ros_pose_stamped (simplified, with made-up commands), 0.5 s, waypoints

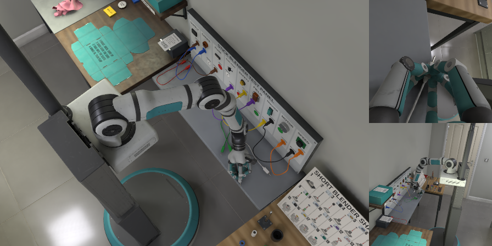R 402 -329 24, -44 -52 -73, -58 79 -21, 6, tips 0 -10 141, 7 -3 139, 6 7 140, -3 13 142, -12 -9 142. Base. Camera -69 -649 1692, 25 38 -89, 75 -66 -7
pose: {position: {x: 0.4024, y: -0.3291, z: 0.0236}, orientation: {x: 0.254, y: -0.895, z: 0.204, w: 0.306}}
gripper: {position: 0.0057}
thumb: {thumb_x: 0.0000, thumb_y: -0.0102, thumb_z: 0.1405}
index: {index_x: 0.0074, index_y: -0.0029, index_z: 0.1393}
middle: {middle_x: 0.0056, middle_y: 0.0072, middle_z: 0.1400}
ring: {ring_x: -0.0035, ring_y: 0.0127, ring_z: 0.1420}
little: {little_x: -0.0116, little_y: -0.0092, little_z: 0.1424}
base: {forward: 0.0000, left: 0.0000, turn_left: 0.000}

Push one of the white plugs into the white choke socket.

pose: {position: {x: 0.4011, y: -0.3280, z: 0.0397}, orientation: {x: 0.258, y: -0.893, z: 0.205, w: 0.306}}
gripper: {position: 0.0000}
thumb: {thumb_x: 0.0000, thumb_y: 0.0024, thumb_z: 0.1314}
index: {index_x: -0.0098, index_y: 0.0038, index_z: 0.1250}
middle: {middle_x: -0.0066, middle_y: -0.0090, middle_z: 0.1239}
ring: {ring_x: 0.0075, ring_y: -0.0097, ring_z: 0.1231}
little: {little_x: 0.0112, little_y: 0.0048, little_z: 0.1231}
base: {forward: 0.0002, left: 0.0000, turn_left: 0.000}
